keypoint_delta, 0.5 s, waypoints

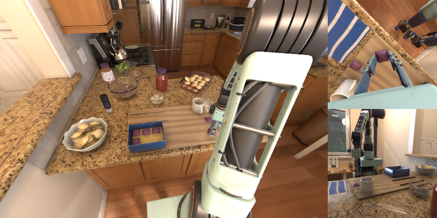R 274 567 429, -1 100 -1, -40 -1 -92, 42. Base. Camera 1552, 0 68 73, 100 0 0

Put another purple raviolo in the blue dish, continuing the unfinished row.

R309452500484504469519490470 B500500500
